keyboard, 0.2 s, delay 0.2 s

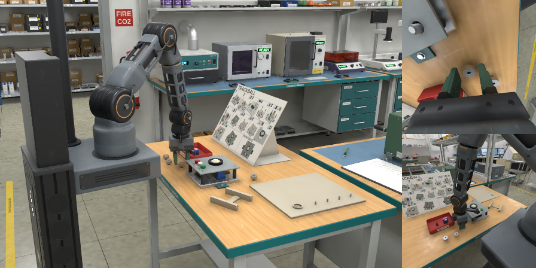R -81 634 1650, 0 100 1, -98 0 -21, 38. Base. Camera 666, 0 30 95, 100 0 0

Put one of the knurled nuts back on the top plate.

> f1
